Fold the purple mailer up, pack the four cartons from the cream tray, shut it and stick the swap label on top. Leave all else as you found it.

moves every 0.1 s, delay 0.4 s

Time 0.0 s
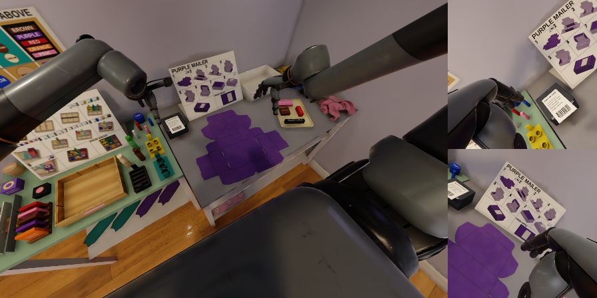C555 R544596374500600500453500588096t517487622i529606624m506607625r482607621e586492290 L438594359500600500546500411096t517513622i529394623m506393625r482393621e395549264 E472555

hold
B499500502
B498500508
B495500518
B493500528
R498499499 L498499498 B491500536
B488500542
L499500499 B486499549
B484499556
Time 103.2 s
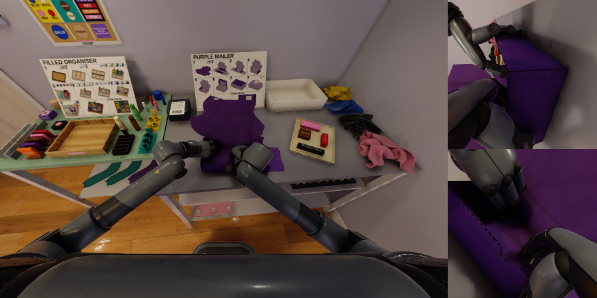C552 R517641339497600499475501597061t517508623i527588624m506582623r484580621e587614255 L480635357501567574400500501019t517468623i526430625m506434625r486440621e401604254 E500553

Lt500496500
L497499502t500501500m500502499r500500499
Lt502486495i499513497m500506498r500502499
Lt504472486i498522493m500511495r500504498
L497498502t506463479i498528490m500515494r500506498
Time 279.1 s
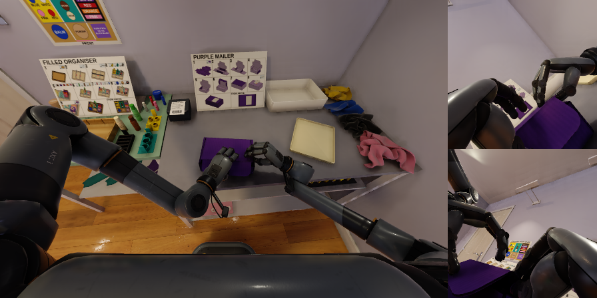C552 R527621338412539529468409525001t516530622i523547623m506548624r488546620e613596248 L509623327534571562466570438059t517492623i527416625m506417624r484416621e413558305 E500553

hold
hold
L501500504t500497500
L502499505
L502499505t500496499
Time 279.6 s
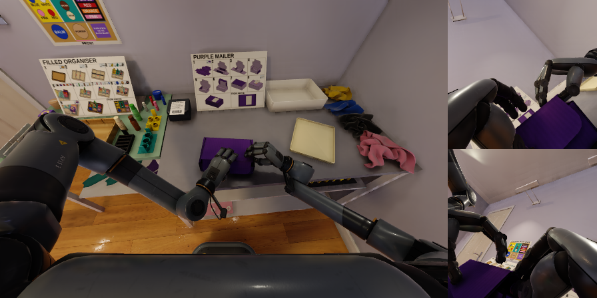C552 R527621338412539529468409525001t516530622i524547623m506548625r488546620e613596248 L509624328536566566468575442058t517491624i527416625m506417624r484416621e413560305 E500553

R500505501498500499500 L502498505
R500501503494500499500 L502495506498500501500
R499496506490500500500 L503491507495500503500t500495500
R499491507488499500500 L503490507495500503500
R499490505488498500500 L503490506495500503500t500496500
R499491504489499500500i499484492m500482488 L503491507495499503500
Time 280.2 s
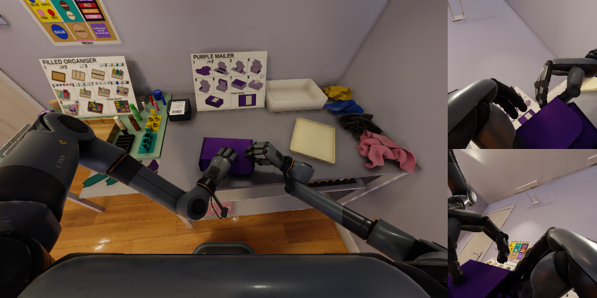C552 R527621338412539528468409526001t516530622i523547623m506548625r488546620e614596248 L510623329536566565468575442058t517491623i527416625m506417624r484416621e413559305 E500553

R499492503490500500500 L503491507495499503500e500485502
R499493503491499500500 L503491507495500503500t500499500e502485502
R499494503491499500500 L503492508496500503500
R499494503490500500500 L502493509496500502500
R499493503490500500500 L502493510496500502500
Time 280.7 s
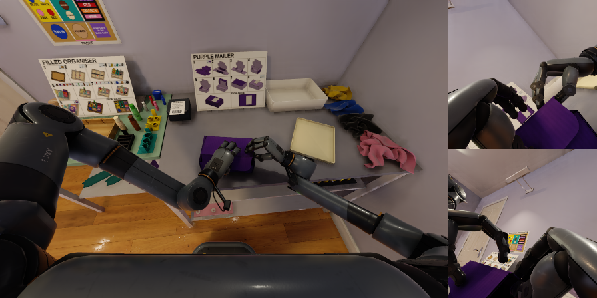C552 R527617340412543520469415542001t516530623i523547623m506548624r488546620e616591250 L511617331532575558464566434055t517488623i527416625m506417624r484416621e412551305 E500553

R499494503491499500500 L502493510497500502500t501498501
R499494503491499500500 L502493510497500502500
R499496502 L502496510497500502500
R499498501496499499500 L501499509497500501500
R499499500 L501501509498500501500
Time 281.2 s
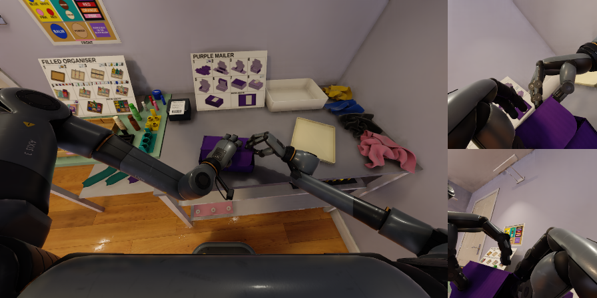C552 R527613342411544513470422555001t516530623i523546623m506548624r488546620e618588252 L512613334528581551461558429057t516490623i527416625m506417624r484416621e411545305 E500553

L501501509499500501500t501496500e502494502
L501501508499500501500
L500501507499500501500
R499501499498499499500 L500500505t501495499
Lt501494499
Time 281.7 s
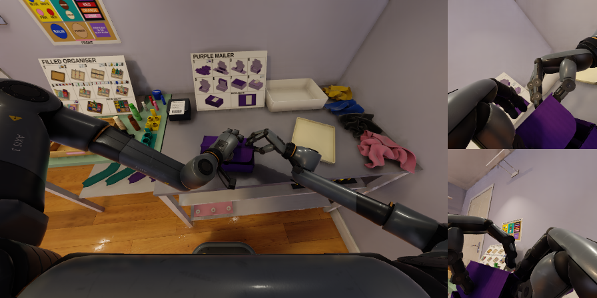C552 R527611343411544510470426560001t516530623i523547623m506548624r488546620e619586253 L513612338526585546459553425058t517491624i527416625m506417624r484416621e412541305 E500553

hold
R499501498 Lt500493500
Rt507537483 L500500502
R499503497500499499500 L500503502499502501500t499493500
R499504496502500499500 L499506501498505501500t499493500
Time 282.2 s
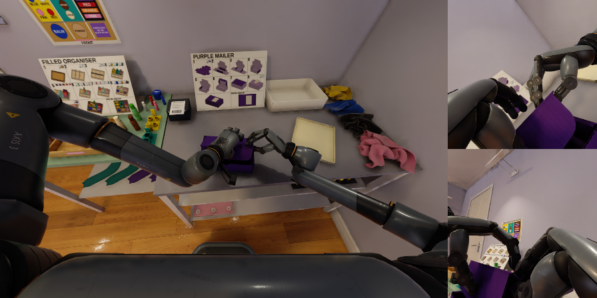C552 R527611343411545509470426560001t516530623i523547623m506548624r488546620e619586254 L513612340525586545459551425059t518492623i527416625m506417624r484416621e412540305 E500553

R499504496503500499500 L498507501498507501500t499493500
R499504496503499499500 L497508502497506502500
R499506496504499499500 L497508503496503503500
R499507496506500499500 L496507503495501504500
R499508496506500498500 L496506502494501504500t498498500e503491500
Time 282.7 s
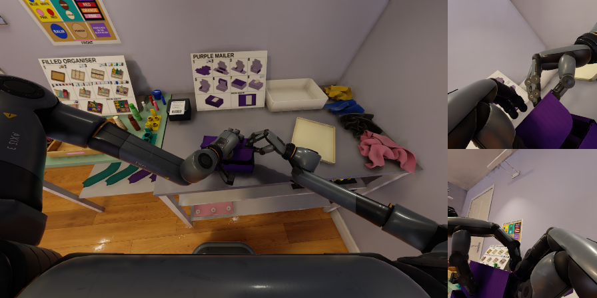C552 R527612343411544512470424557001t516530623i523547623m506548625r488546620e619587253 L513614339526588541453548426056t518489623i527416625m506417624r484416621e410540304 E500553

R500508496506499498500 L496506501494500504500e503490501
R500509496506499498500 L495506501494500505500t497499500e504489501
R500509496506500498500 L495505501495500505500t496499500
R501506497 L497503502497500503500t496499500i500501500
Lt496499500i500502500
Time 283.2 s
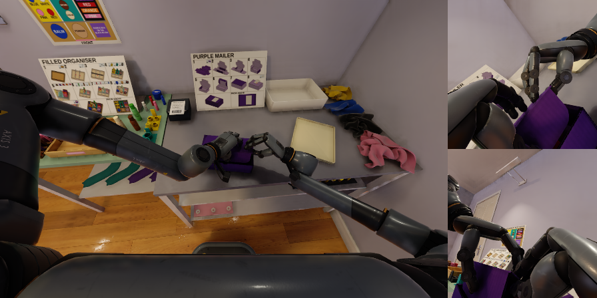C552 R526615341411543517469418547001t517530623i523547624m506548625r488546620e617591251 L512618339522593530448537423054t519487623i527416625m506417624r484416621e411537304 E500553

R501503499499499499500
Li500502500
Li500502500
L499499501t497498500i500502500
L498494495i500503500
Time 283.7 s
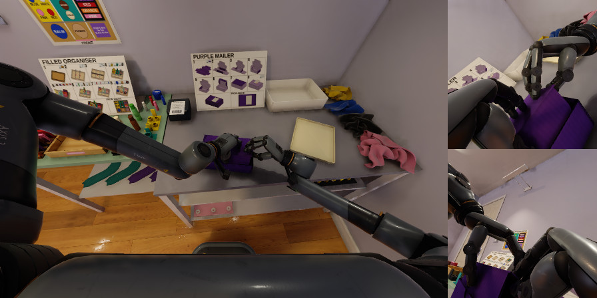C552 R526617340412542520469415542001t517530623i523547624m506548624r488546620e616592250 L510620338518595526446531422057t517490624i527415625m506417624r484416621e412534304 E500553

L497487490
L499479492t501500500i500501500
L500474498499501501500t502502500i500499500e498478493
L499480503498507503500t503502500e496476491
L496489505498513504500e493480489
L493496504497517505500i500499500e493485489
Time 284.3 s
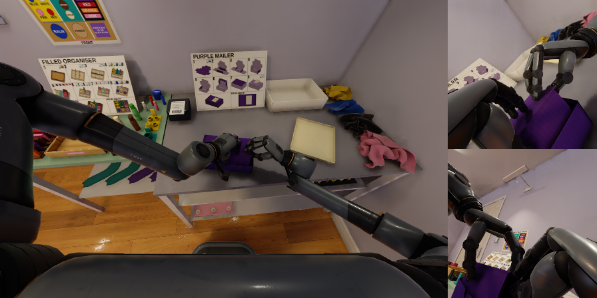C552 R526617340411542520469415542001t517530623i523547624m506548624r488546620e616592250 L510616335518595526447531421054t514488624i527418625m506417624r484416621e410531302 E500553

L492499503496518505500
L492501503496517505500
L492502503497517506500
L492503504497518506500
L493502504496518505500
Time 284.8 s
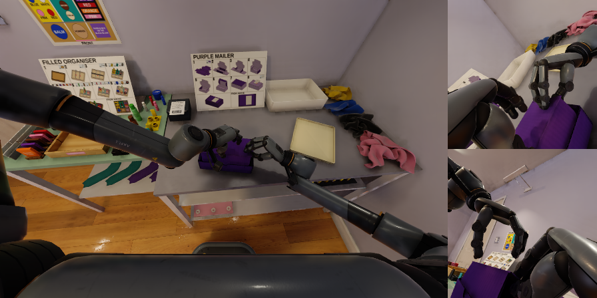C552 R526617340411542520469415542001t517530623i523547624m506548624r488546620e616592250 L508609337516597518429524433057t517490624i527417625m506417624r484416621e407521297 E500553

Rr500498499 L494502504496517505500
L494503503496517506500
L495503503496517506500
L496504503497516505500
L497507501498512504500
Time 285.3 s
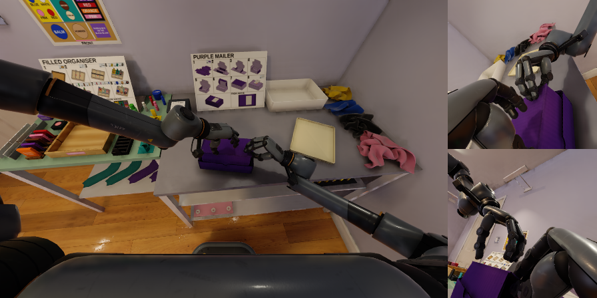C552 R526617340411542520469415542001t517530623i523547624m506548624r488546620e616592250 L503610338510599508409512460057t517490624i527417625m506417624r484416621e410515296 E500553

L498509499498507502500
L499507499
hold
hold
Lt499501500
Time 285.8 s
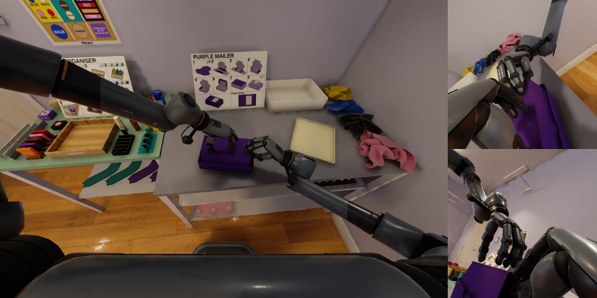C552 R526617340411542520469415542001t517530623i523547624m506548624r488546620e616592250 L501613339502600501401502486057t517490624i527417625m506417624r484416621e417513299 E500553

Rt504530488i499488494m500486491r500498499
R500499501t501510497i500496498m500495497r500499500
Rt500499500i500501500m500501500r500501500
R501498501t500499500i500501500m500502500
R503498501t500499500i500502500m500503500r500503500
R513498499t500500499i500503500m500503500r500503500
